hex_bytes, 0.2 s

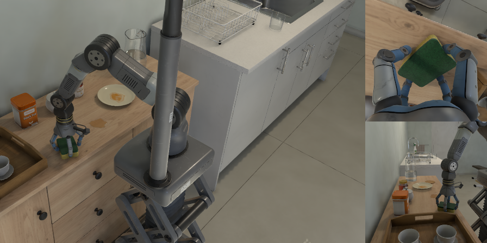R -328 1126 1196, 0 100 0, -90 0 -43, 67, tips 0 -44 123, 45 0 124, 0 36 124, -46 0 124. Camera 1151, 6 62 78, 99 -10 0

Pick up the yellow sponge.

80080080080080080095B8008708008008008008007F9802800800800
